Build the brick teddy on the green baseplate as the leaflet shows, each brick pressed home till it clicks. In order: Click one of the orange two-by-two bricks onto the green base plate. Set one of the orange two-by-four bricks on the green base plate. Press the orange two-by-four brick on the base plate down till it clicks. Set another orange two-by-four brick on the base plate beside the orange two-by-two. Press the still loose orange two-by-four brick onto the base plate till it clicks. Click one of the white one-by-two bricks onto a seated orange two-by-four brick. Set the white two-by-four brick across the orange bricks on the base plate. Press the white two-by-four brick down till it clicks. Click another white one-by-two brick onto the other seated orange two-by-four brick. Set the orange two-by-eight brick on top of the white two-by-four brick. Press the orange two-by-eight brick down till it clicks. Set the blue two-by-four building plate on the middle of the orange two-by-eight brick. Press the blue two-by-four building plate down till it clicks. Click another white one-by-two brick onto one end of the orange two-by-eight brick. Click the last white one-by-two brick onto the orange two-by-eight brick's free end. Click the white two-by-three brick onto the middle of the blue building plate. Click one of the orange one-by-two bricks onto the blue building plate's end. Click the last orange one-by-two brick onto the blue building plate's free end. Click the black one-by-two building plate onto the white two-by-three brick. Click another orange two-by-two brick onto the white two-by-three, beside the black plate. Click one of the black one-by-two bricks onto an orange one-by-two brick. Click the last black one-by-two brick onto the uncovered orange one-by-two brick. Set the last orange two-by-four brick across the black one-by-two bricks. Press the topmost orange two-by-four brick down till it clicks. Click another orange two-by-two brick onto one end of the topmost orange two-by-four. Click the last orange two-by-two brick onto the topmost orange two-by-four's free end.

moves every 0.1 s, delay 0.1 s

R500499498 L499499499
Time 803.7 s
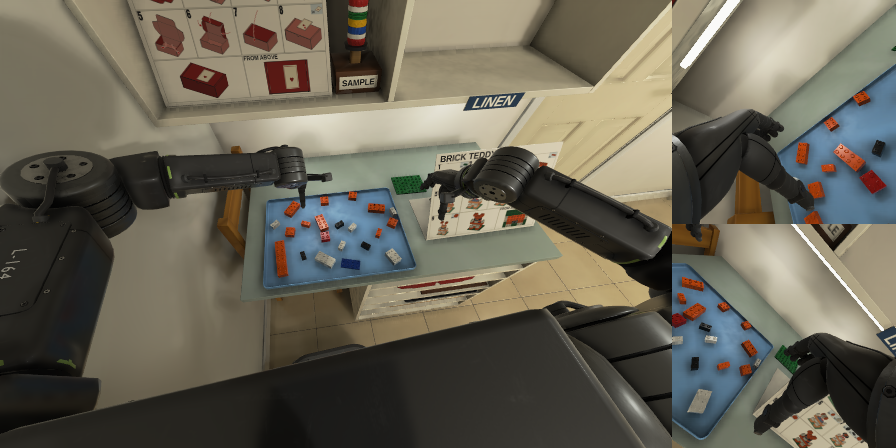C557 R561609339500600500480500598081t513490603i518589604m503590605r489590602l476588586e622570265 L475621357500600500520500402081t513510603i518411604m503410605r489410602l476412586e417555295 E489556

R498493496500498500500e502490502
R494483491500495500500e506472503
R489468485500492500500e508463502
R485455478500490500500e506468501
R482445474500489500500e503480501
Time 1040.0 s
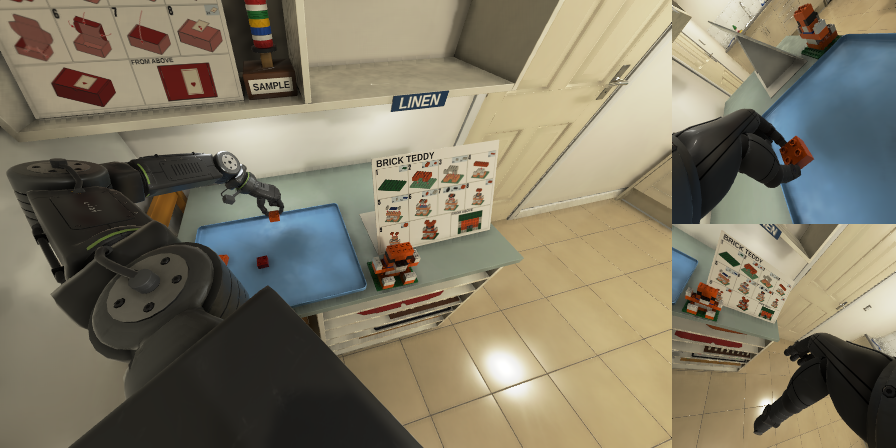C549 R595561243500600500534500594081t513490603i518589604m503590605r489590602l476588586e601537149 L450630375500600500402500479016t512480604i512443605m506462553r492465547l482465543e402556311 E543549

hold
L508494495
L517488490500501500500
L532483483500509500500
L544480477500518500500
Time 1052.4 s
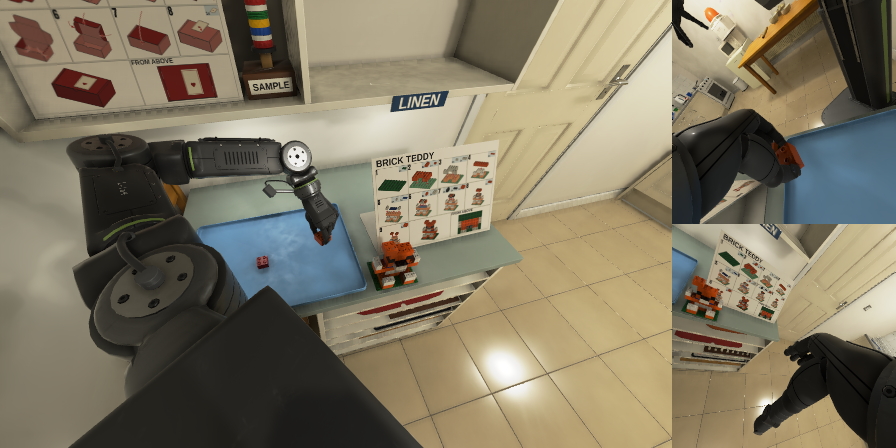C549 R595561243500600500534500594081t513490603i518589604m503590605r489590602l476588586e601537149 L493612337500600500437500577015t513480604i512442605m505463553r491465548l482466543e413553325 E543549

L568484496500523499500
L568486496500521500500
L568488496501520500500
L569491496501519499500
L569494496500516499500
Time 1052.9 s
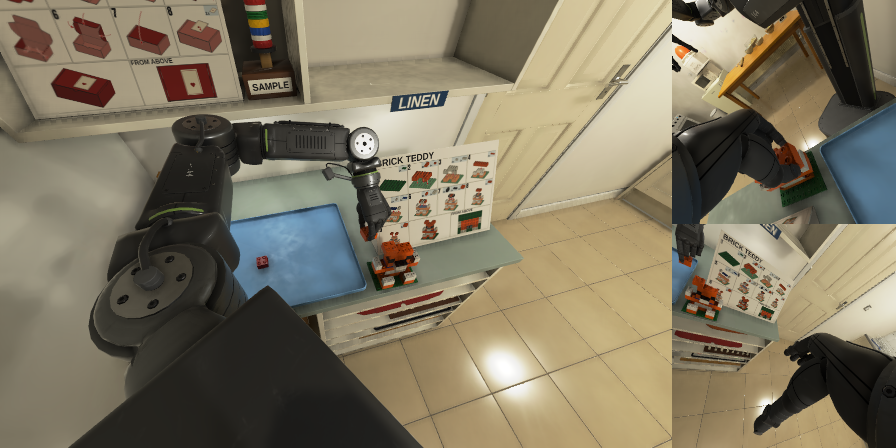C549 R595561243500600500534500594081t513490603i518589604m503590605r489590602l476588586e600537149 L522606336499600500465500594015t513480604i512442605m505463553r491465548l482466543e442553342 E543549

L568498496500512499500
L558503497
L542510497501503499500
L524512498
L510509499
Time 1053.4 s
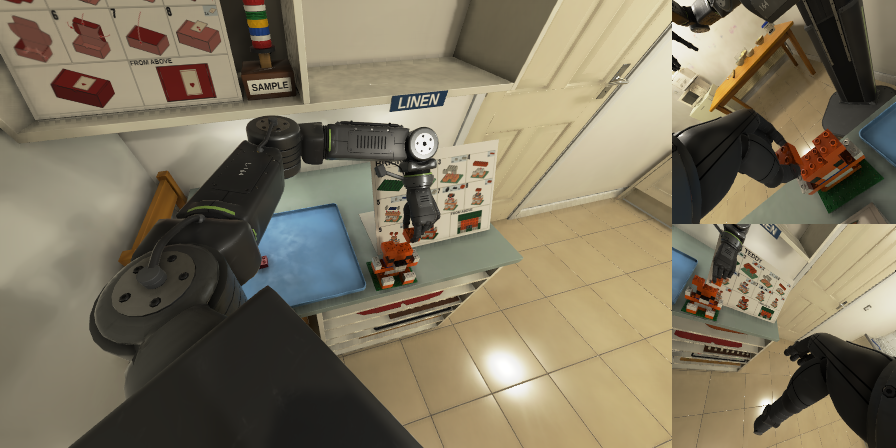C549 R595561243500600500534500594081t513490603i518589604m503590605r489590602l476588586e600537149 L546607335499600500478500598015t513480604i512442605m505463553r491465548l482466543e471555345 E543549

hold
L499501501
hold
hold
hold
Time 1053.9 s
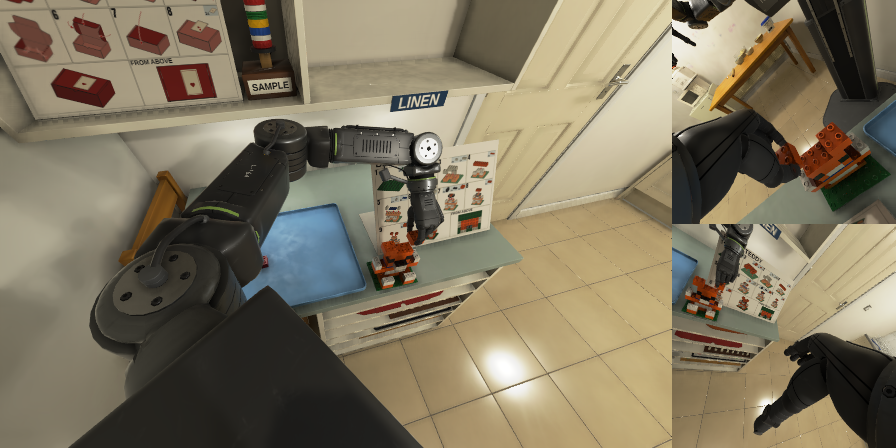C549 R595561243500600500534500594081t513490603i518589604m503590605r489590602l476588586e600537149 L548609335500600500478500598015t513480604i512442605m505463553r491465548l482466543e474556344 E543549

hold
L499506500e503497500
L499512500e504497500
L499515500e504497499
L499514500e503499500
L498511499e504498500
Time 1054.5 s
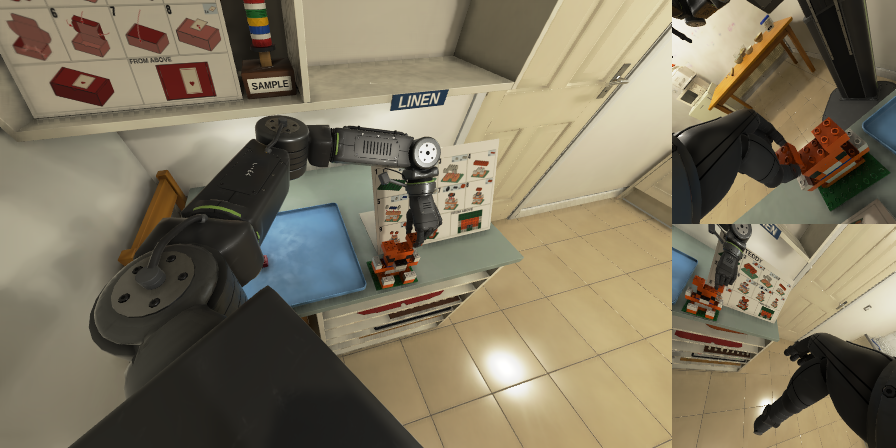C549 R595561243500600500534500594081t513490603i518589604m503590605r489590602l476588586e600537149 L548613335500600500478500598015t513480604i512442605m505463553r491465548l482466543e475556344 E543549

L498510499e504500500
L499504499e503498500
hold
hold
hold
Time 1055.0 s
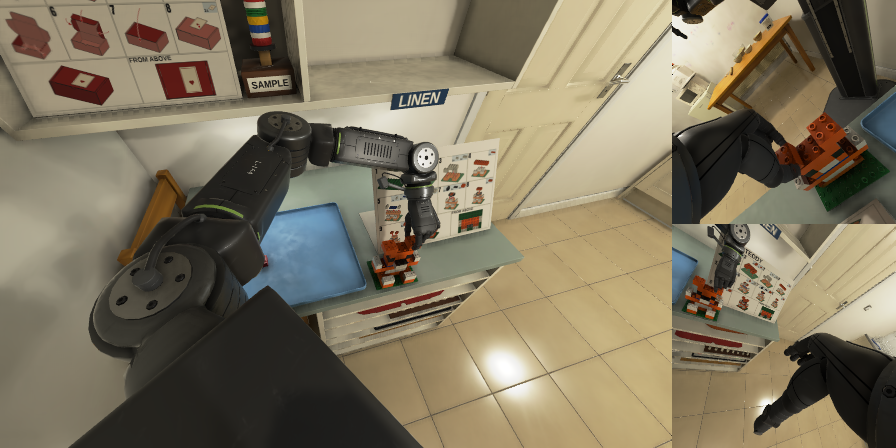C549 R595560243500600500534500594081t513490603i518589604m503590605r489590602l476588586e600536149 L548614335500600500478500598015t513480604i512442605m505463553r491465548l482466543e475553345 E543549

hold
L499498499
L499497499
hold
L499499499
L499501499
L499502499
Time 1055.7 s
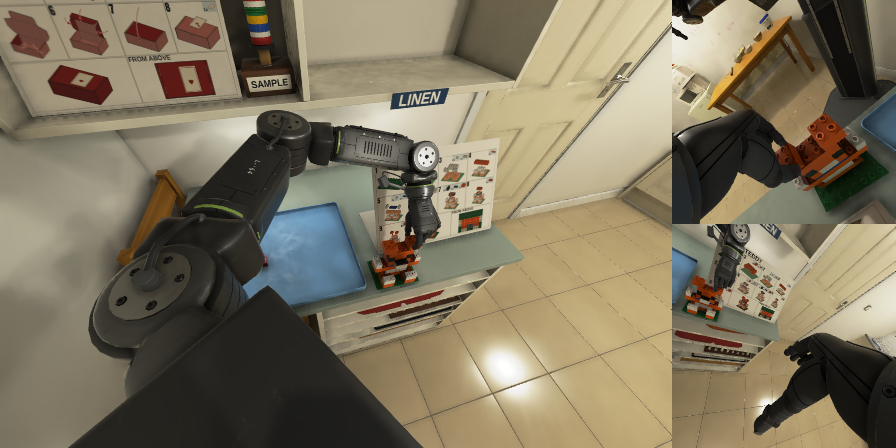C549 R595560243500600500534500594081t513490603i518589604m503590605r489590602l476588586e600536149 L548614335500600500478500598015t513480604i512442605m505463553r491465548l482466543e475553344 E543549

L499503499
L499504499
L499506499
L500507499
hold
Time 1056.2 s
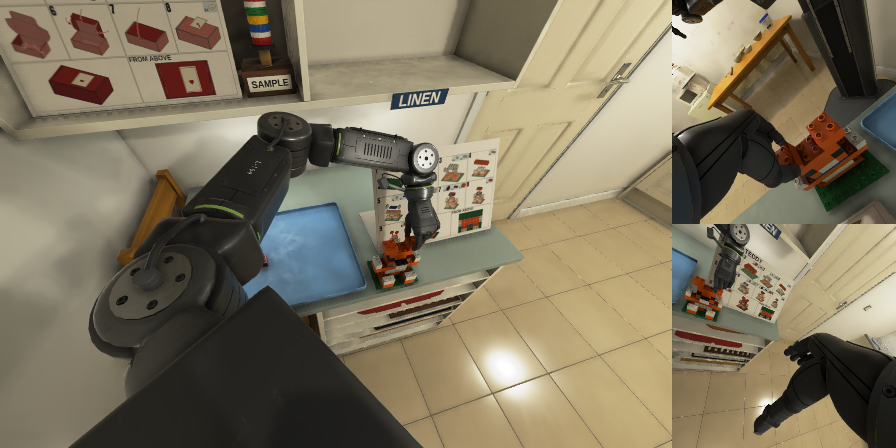C549 R595560243500600500534500594081t513490603i518589604m503590605r489590602l476588586e600536149 L548615335500600500478500598015t513480604i512442605m505463553r491465548l482466543e476554344 E543549

hold
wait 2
L499501499t501483495i502517495
L499499499t499500500i500501500
L499498499t500501500i500499500
L499497500t500501500i500498500
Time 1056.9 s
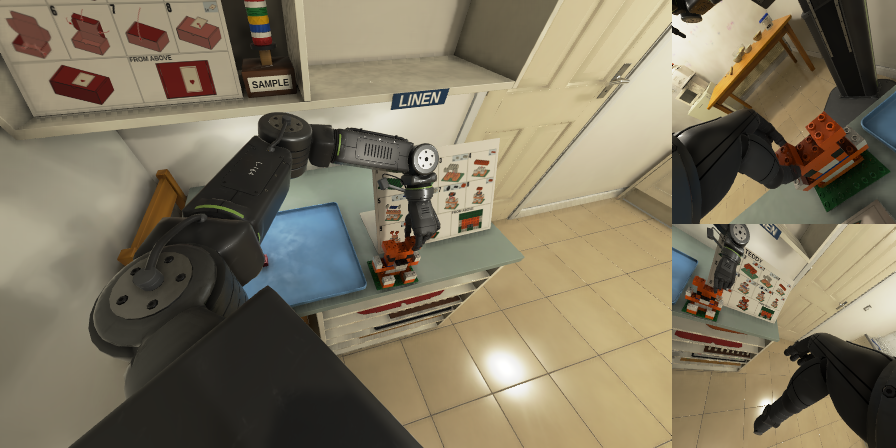C549 R595560243500600500534500594081t513490603i518589604m503590605r489590602l476588586e600536149 L548615335500600500478500598017t512481604i512442605m505463553r491465548l482466543e476554345 E543549

L499494500t500501500i500498500
L499488499t500502500i500498500
L496479496t500507500i500492500m500501503r500500502l500500502
Re500499500 L491472493t500510500i500490500m500500505r500501503l500501503e490480501
L478470483t500507500m500500505e476473501
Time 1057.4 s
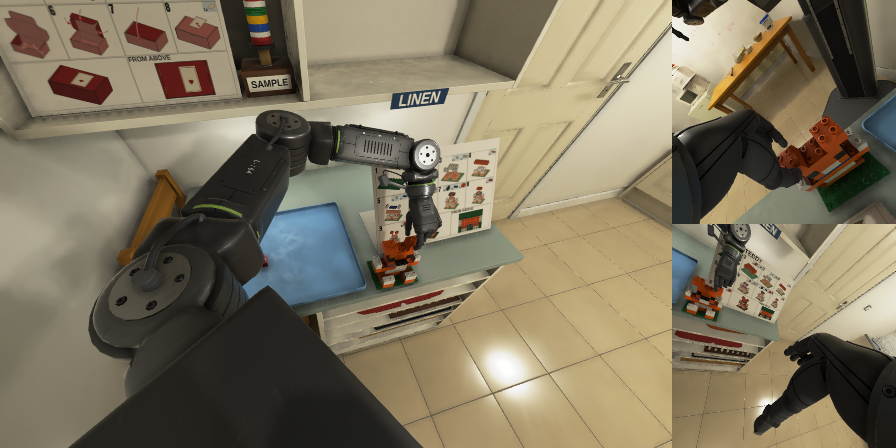C549 R595560243500600500534500594081t513490603i518589604m503590605r489590602l476588586e600536149 L548611334500600500478500598023t512485604i512437605m505463554r491465548l482466544e475553344 E543549

L465471473m500500505r500500505l500500504e464475501
L455475465m500501504r500500504e454484500
L453478463m500500503r500500503l501500503e452490498
L459484468r500500502e459492496
L468488475
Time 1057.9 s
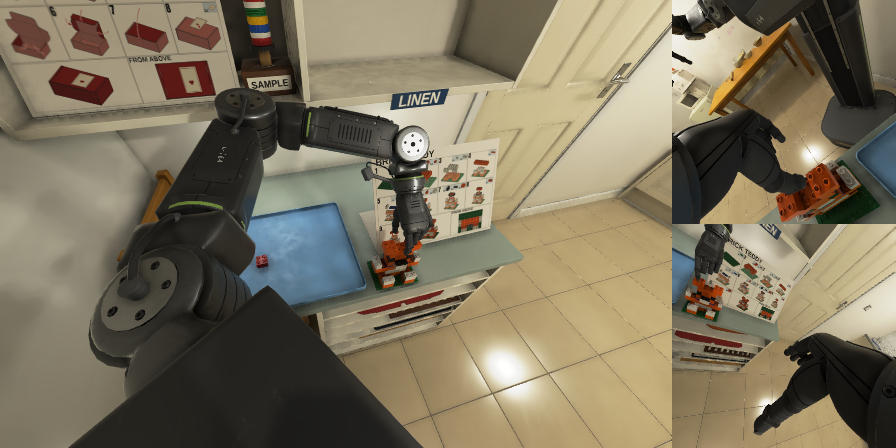C549 R595560243500600500534500594081t513490603i518589604m503590605r489590602l476588586e600536149 L535601324501600501478499598034t512492604i512429605m505464562r491466554l482467549e460544345 E543549

L480493485
hold
hold
L499500499
hold
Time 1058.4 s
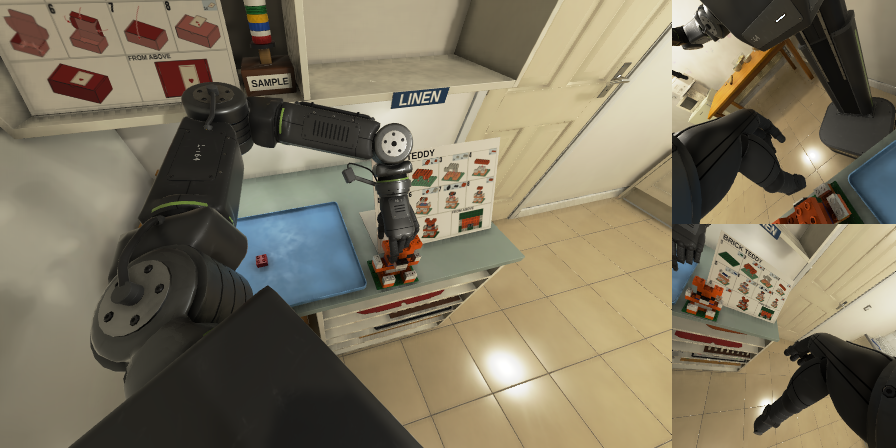C549 R595559243500600500534500594081t513490603i518589604m503590605r489590602l476588586e600535149 L527596318500600500478500598034t512492604i512429605m505463562r492466555l482467550e451542343 E543549

hold
hold
hold
hold
hold
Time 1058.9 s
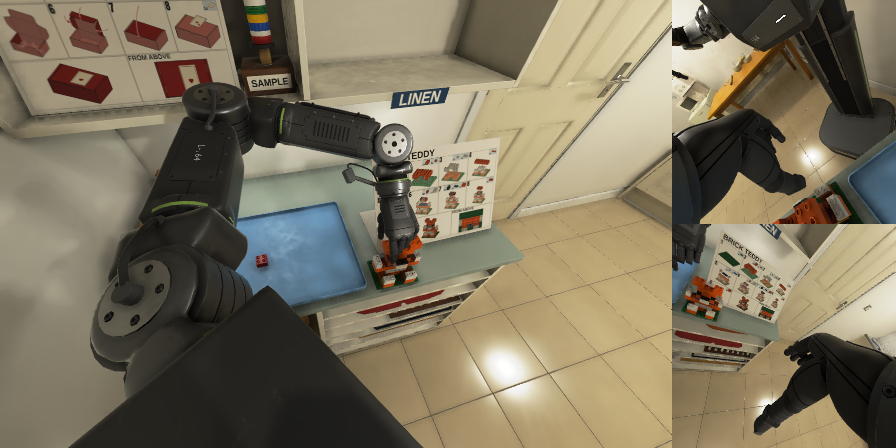C549 R595559243500600500534500594081t513490603i518589604m503590605r489590602l476588586e600535149 L527597318500600500478500598034t512492604i512429605m505463562r492466555l482467550e452542344 E543549

hold
hold
hold
hold
hold
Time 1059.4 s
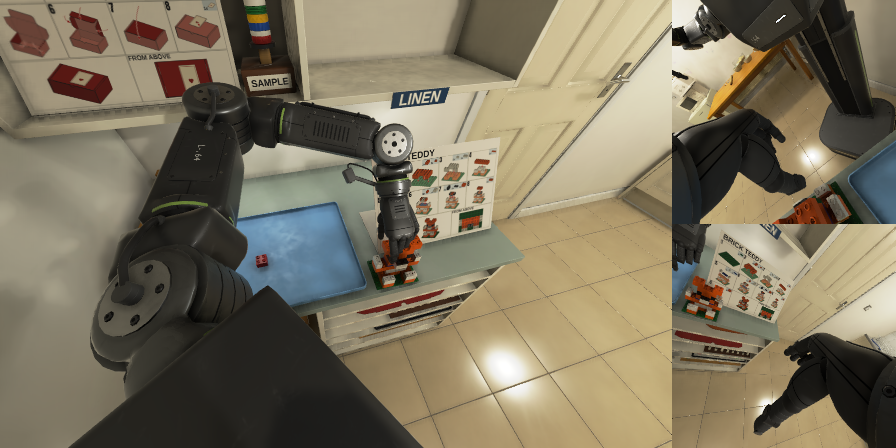C549 R595559243500600500534500594081t513490603i518589604m503590605r489590602l476588586e600535149 L527597318500600500478500598034t512492604i512429605m505463562r492466555l482467550e452542343 E543549

done
